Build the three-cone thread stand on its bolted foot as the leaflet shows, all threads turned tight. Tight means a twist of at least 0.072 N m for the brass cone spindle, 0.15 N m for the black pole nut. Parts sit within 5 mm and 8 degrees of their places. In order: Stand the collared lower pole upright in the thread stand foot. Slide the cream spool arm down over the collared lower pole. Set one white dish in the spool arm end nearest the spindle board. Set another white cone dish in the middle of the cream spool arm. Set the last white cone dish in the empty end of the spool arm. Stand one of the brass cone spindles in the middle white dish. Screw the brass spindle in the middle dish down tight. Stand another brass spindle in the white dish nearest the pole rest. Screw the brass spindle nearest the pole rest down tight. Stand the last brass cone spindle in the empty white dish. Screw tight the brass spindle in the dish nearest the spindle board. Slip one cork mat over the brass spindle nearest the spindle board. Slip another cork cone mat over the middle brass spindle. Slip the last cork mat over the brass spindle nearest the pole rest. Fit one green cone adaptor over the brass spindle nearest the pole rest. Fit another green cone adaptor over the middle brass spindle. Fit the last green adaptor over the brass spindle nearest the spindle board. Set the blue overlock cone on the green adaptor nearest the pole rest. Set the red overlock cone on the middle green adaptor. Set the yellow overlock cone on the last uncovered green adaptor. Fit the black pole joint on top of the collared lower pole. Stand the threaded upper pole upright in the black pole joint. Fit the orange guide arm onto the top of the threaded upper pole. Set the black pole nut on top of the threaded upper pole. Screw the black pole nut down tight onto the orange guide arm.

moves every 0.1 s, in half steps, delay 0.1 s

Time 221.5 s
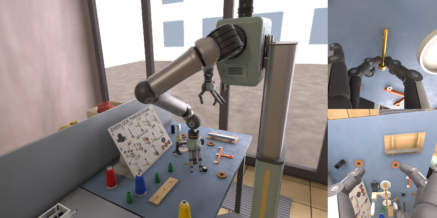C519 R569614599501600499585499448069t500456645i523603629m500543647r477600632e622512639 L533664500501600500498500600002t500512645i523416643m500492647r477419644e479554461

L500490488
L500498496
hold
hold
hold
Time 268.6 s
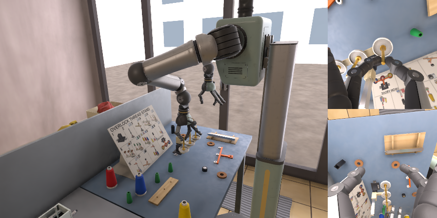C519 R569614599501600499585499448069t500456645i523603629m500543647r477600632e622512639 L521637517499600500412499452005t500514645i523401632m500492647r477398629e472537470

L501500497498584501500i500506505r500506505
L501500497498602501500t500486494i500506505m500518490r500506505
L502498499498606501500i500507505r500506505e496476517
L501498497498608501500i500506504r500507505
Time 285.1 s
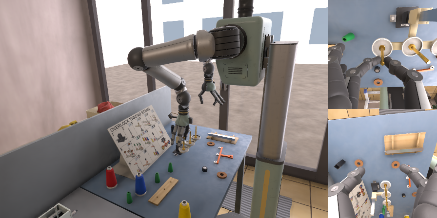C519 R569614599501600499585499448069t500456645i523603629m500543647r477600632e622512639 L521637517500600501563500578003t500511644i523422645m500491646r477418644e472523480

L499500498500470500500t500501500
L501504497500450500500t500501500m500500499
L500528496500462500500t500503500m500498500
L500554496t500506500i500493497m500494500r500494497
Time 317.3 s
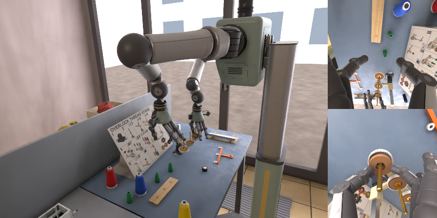C519 R542648552495600498548500412031t500474644i523582644m500523645r477578645e561537615 L492613471501600500415501552056t500537645i523398629m500464647r477398629e478510406

R503506501
R504508502
R503508501
R503508501
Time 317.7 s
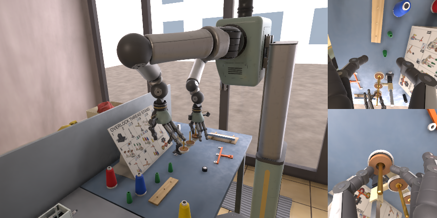C519 R542649552495600498548500412031t500474644i523582644m500523645r477578645e561538615 L492614471501600500415501552056t500537645i523398629m500464647r477398629e478510406

R503506501
R503504501
hold
hold
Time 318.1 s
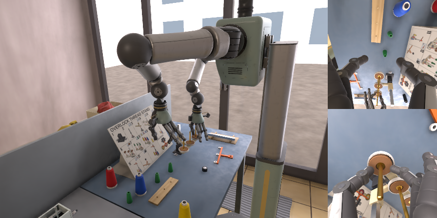C519 R542651552495600498548500412031t500474644i523582644m500523645r477578645e561539615 L492614471501600500415501552056t500537645i523398629m500464647r477398629e478510406

hold
Rt500519494i500501499m500472488r500502499 L508526516t500497500m500504500
Rt500507498i500509494m500487496r500512493 L513556532498500501500t500495500m500505500
Rt500493501i500517489m500506501r500514492 L517576543m500505500
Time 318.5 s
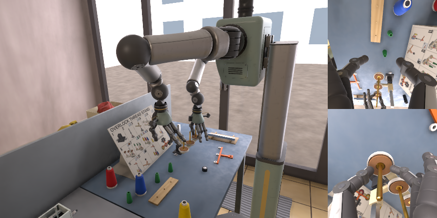C519 R542651552495600498548501412031t500474644i523582643m500523645r477579645e561539615 L493618473501600500415501552053t500537645i523398629m500465647r477398629e477511409

Rt500488501i500518487m500514501r500521486 L520582551t500495500m500505500
Rt500487501i500513490m500516501 L520588551t500495500m500505500e475552581
Rt500491501m500511501r500510492 L522588550t500495500m500505500e482554582
Rt500496500m500504500r500505496e493494497 L520586548t500497500m500505499
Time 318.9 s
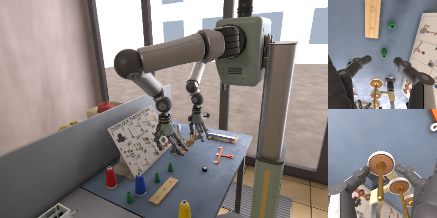C519 R542651552495600498548500412052t500464645i523601631m500535646r477599632e561539615 L497636484501600499415501552042t500531645i523398629m500471647r477398629e470521426

R502492499t500499500 L519582547t500491498i500502502m500514496r500502502
R503466501 L515570540t500499500i500500499m500501500r500500499
R507436503 L512552530m500497501
R515414512500496500500 L508526516t500502501i500498498r500498498
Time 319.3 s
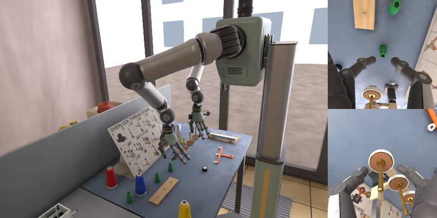C519 R542646552495600498548500412056t500462645i523602629m500536646r477603629e560536615 L500653494501600499415501552030t500526644i523399631m500478645r477399631e470534442

R522408529502490499500 L505506504i500498498r500498498
R534422552502484499500
R547442572501478497500e571434557
R551458583502472496500e586442560
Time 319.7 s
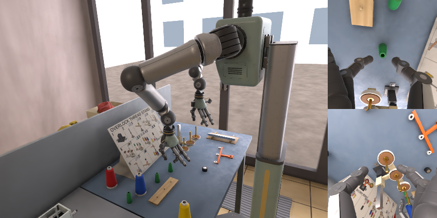C519 R547628561496600498556501417056t500462645i523602629m500536646r477603629e566523623 L501656495501600500415501552036t500528645i523401633m500474647r477401633e470536444

R550464589502470496500e602454555
R552468588502472496500 Li500497498r500497498
R552468588501472497500e636480541
R552468585502472496500e634488530 Li500496496r500496496
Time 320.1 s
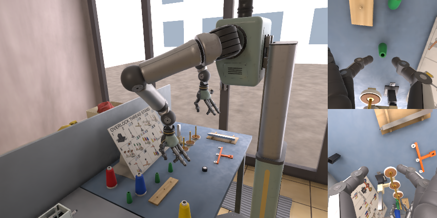C519 R558621580498600498572500431056t500462645i523602629m500536646r477603629e588513635 L501655495501600500415501552036t500528645i523401632m500474647r477400632e470536444

R551470583502472496500e623484516
R540474569503476498500e596484507 Li500498498r500498498
R530480552502484499500e572486498
R517488527502492499500e533492501
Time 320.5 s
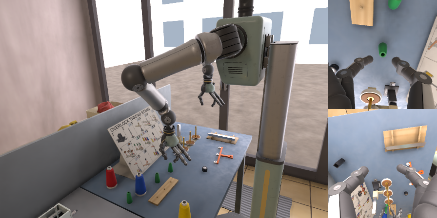C519 R568615597500600499584500446056t500462645i523602629m500536646r477603629e615510639 L501655495501600500415501552036t500528645i523398629m500474647r477398629e470536444

Re506500501
hold
hold
R501498497500500500500
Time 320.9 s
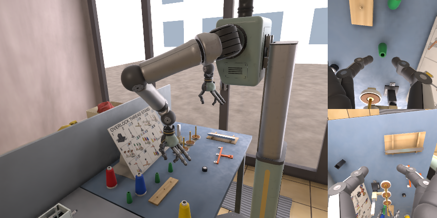C519 R569614599501600500585499448056t500462645i523602629m500536646r477603629e620509639 L501655495501600500415501552036t500528645i523397629m500474647r477397629e470536444

hold
L501510497
L501530497502500499500
L500542496
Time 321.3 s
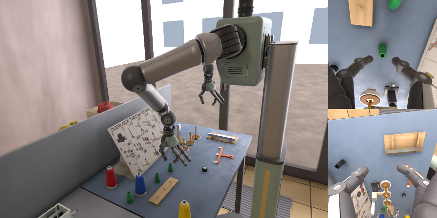C519 R569614599501600499585499448056t500462645i523602629m500536646r477603629e620509639 L501657495501600500415501552036t500528645i523397629m500474647r477397629e470537444

L500540496
L501528497
L502512499
L502502499
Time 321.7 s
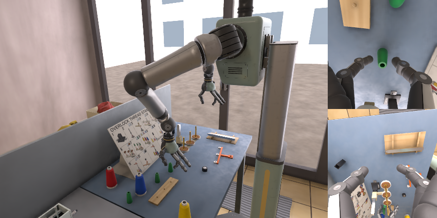C519 R569614599501600499585499448056t500462645i523602629m500536646r477603629e620509639 L501665495502600500415501552036t500528645i523397629m500474647r477397629e472542445

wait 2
Lt500496500m500504500
Lt500495500m500505500
Lt500495500m500505500
Lt500495500m500505500
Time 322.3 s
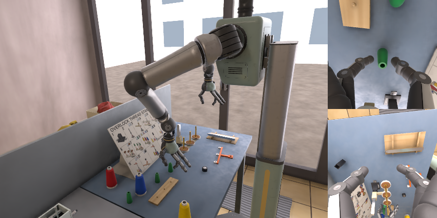C519 R569614599501600499585499448056t500462645i523602629m500536646r477603629e620509639 L501665495501600500415501552032t500526645i523397629m500476647r477397629e472542445

Lt500495500m500505500
Lt500495500m500505500
Lt500495500m500505500
Lt500495500m500505500
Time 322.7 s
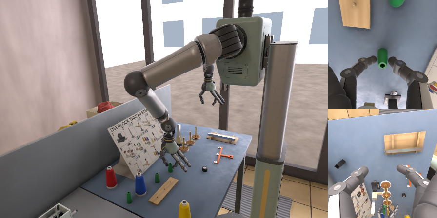C519 R569614599501600499585499448056t500462645i523602629m500536646r477603629e620509639 L501665495501600500415501552020t500520645i523397629m500482647r477397629e472542445

Lt500498500m500502500
Lt500496498i500501501m500507497r500501501
Lt500491497i500505504m500515494r500505504
Lt500488495i500506505m500520491r500506505
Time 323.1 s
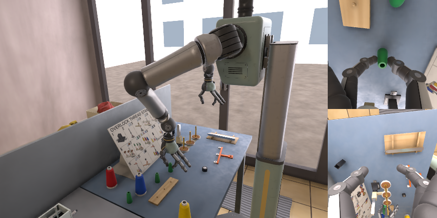C519 R569614599501600499585499448056t500462645i523602629m500536646r477603629e620509639 L501665495501600500415501552016t500518645i523397629m500484647r477397629e472542445

L502482499i500506505m500518492r500506505
L502452499t500487495i500506505m500519492r500506505
L504424502i500506505r500506505e484454493
L510406505i500507505r500507505e484446501
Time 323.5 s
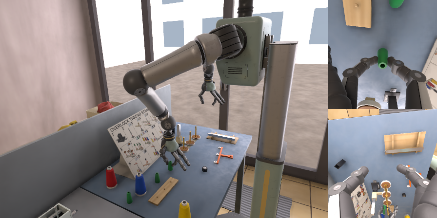C519 R569614599501600499585499448056t500462645i523602629m500536646r477603629e620509639 L501660495501600500415501552013t500517645i523404635m500486646r477404635e471539444

L525404513i500507504r500507504
L542412523i500507504r500507504
L560424536i500507504r500507504
L572442545499500503500i500507504r500507504
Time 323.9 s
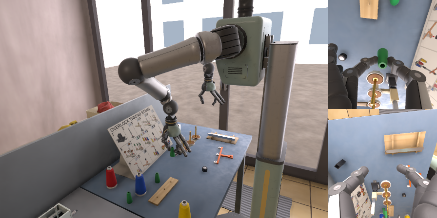C519 R569614599501600500585499448056t500462645i523602629m500536646r477603629e620509639 L506640498501600501415501552013t500517645i523413640m500486646r477413640e468529445

L581458551
L584466556i500504502r500505502e514502618
L578470562e522492623
L572470571i500503501r500503501e531474631
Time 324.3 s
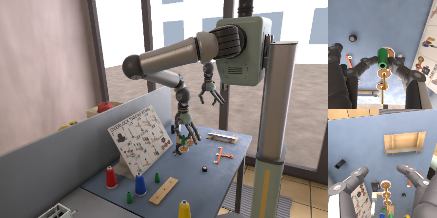C519 R569614599501600499585499448056t500462645i523602629m500536646r477603629e620509639 L522630509500600500415500552013t500517645i523419644m500486646r477419644e469529467

L562470577e541466623
L551470583e546452613
L541470590e545458592
L532472593501500502500e543474574
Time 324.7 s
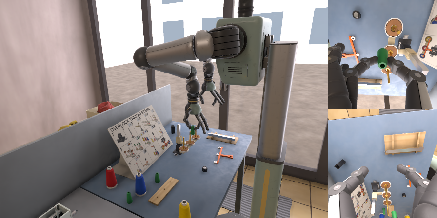C519 R569614599501600499585499448056t500462645i523602629m500536646r477603629e620509639 L535624525499600500415500552013t500517645i523422645m500486646r477422645e478521494

L526474592e546472568
L523478591e548472562
L519498573e540494546
L512526542
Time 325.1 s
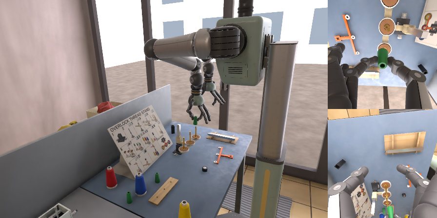C519 R569614599501600499585499448056t500462645i523602629m500536646r477603629e620509639 L541619546498600500415499552013t500517645i523422645m500486646r477422645e488515510

L505534516
R500498496 L499518503
hold
L501498497503500501500
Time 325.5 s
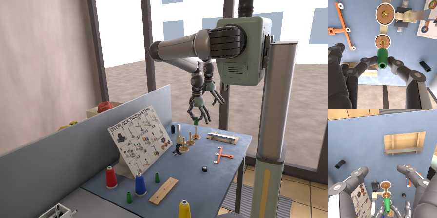C519 R569614599501600499585499448056t500462645i523602629m500536646r477603629e620509639 L543624553498600500415499552013t500517645i523422645m500486646r477422645e492518513

hold
hold
L501502497
L500506496501500497500
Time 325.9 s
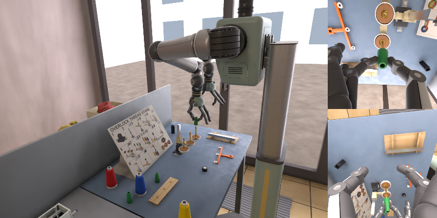C519 R569614599501600499585499448056t500462645i523602629m500536646r477603629e620509639 L543624553498600501415498552013t500517645i523422645m500486646r477422645e492518513

L500508496
L500508496
L501508497
L502508496
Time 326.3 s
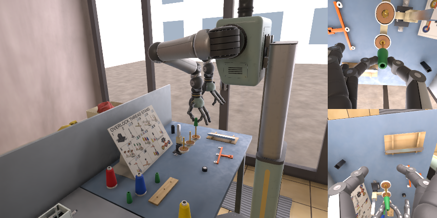C519 R569614599501600499585499448056t500462645i523602629m500536646r477603629e620509639 L543626553500600501415499552013t500517645i523422645m500486646r477422645e491520512

L502508496
L501508497
L501506497
L501502497
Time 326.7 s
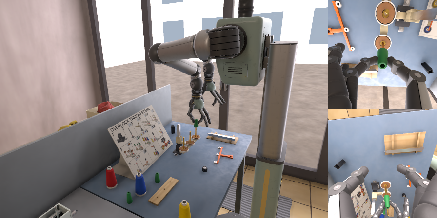C519 R569614599501600499585499448056t500462645i523602629m500536646r477603629e620509639 L543628553499600501415499552013t500517645i523422645m500486646r477422645e492521513

hold
hold
hold
hold
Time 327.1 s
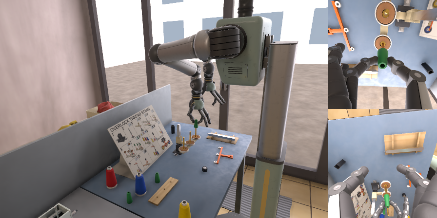C519 R569614599501600499585499448056t500462645i523602629m500536646r477603629e620509639 L543628552499600501415499552013t500517645i523422645m500486646r477422645e492521513

L498498497
hold
hold
hold
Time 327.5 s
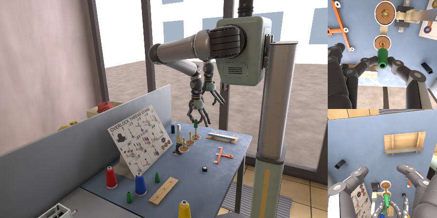C519 R569614599501600499585499448056t500462645i523602629m500536646r477603629e620509639 L543628552500600501415499552013t500517645i523422645m500486646r477422645e492521512

hold
L501520497
L500542496
L500550496
L498548497
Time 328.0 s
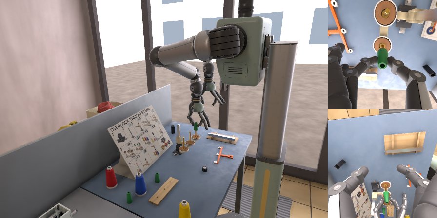C519 R569614599501600499585499448056t500462645i523602629m500536646r477603629e620509639 L543634552500600501415499552013t500517645i523422645m500486646r477422645e492524512

L501542497
L501534497
L501524497
L500514496
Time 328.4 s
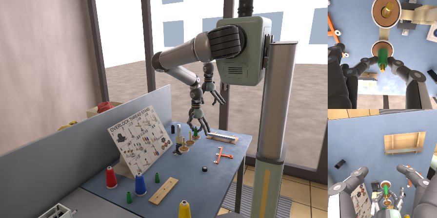C519 R569614599501600499585499448056t500462645i523602629m500536646r477603629e620509639 L543643552500600501415499552013t500517645i523422645m500486646r477422645e494531512

L501506497
hold
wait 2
Lt500489495m500516493
Lt500495498m500508497
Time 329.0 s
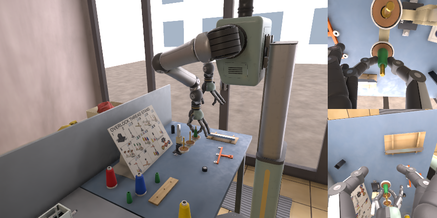C519 R569614599501600499585499448056t500462645i523602629m500536646r477603629e620509639 L543644553500600501415499552013t500517645i523422645m500486646r477422645e495532512

Lt500501500m500500501
Lm500499500
Lt500501500
Lm500499499
Lt500502500m500499500
L501494497t500506500i500495498m500494500r500495498
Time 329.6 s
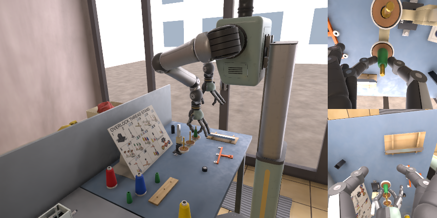C519 R569614599501600499585499448056t500462645i523602629m500536646r477603629e620509639 L542644553500600501415499552018t500519645i523422645m500483646r477422645e495532512

L501468497t500509500i500487493m500491500r500487493
L499438494i500484491r500486492e487456501
L490418483i500483489r500487491
L480414468500498500500i500487491r500488492
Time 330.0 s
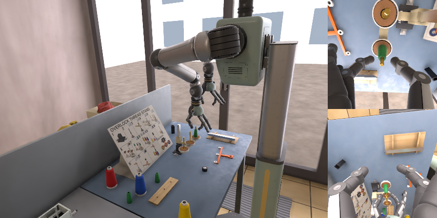C519 R569614599501600499585499448056t500462645i523602629m500536646r477603629e620509639 L542635552500600501415499552033t500527645i523409638m500475646r477410639e493527512

L462438446500494500500i500492493m500499500r500490492
L447472425499492498500i500496496
L440498417499492498500i500496497r500497498
L439512416500492500500i500498498r500498498e452494422
